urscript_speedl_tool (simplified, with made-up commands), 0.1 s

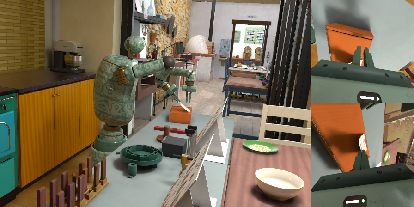R 205 447 2223, 70 71 -10, 70 -71 -9, 0. L 288 463 2325, 0 100 -6, 99 -1 -14, 10. Base. Camera 1372, 1 21 98, 100 -7 0

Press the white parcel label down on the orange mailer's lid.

right: speedl(in_tool([-0.008, -0.099, 0.042, 0.00, 0.00, 0.00]), a=5)
right: rq_move(255)
left: speedl(in_tool([-0.211, -0.013, 0.053, 0.00, 0.00, 0.00]), a=5)
left: rq_move(232)
set_base([0.000, 0.000, 0.00])
